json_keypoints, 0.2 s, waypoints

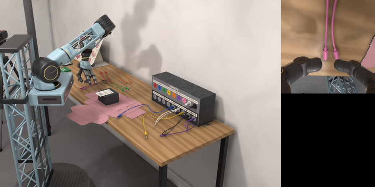R 179 580 50, -11 -28 -95, 71 -69 13, 21, tips 0 -23 158, 30 125 157, 0 21 160, -30 125 157. Base. Camera 611 -1929 1112, 1 91 -42, 100 -1 0
{"arm": {"points": [192.0, 613.7, 164.0, 164.8, 593.6, 47.1, 193.8, 565.5, 52.3], "thumb": [0.0, -23.1, 157.9], "index": [30.3, 124.6, 156.9], "middle": [0.0, 20.9, 159.8], "ring": [-30.3, 125.0, 156.7]}, "base": [0.0, 0.0, 0.000]}

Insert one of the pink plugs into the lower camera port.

{"arm": {"points": [185.5, 615.1, 130.4, 160.8, 592.4, 13.4, 190.8, 565.4, 19.5], "thumb": [0.0, -23.6, 157.9], "index": [30.3, 123.6, 158.0], "middle": [0.0, 21.8, 159.5], "ring": [-30.3, 124.5, 157.1]}, "base": [0.1, 0.0, 0.000]}
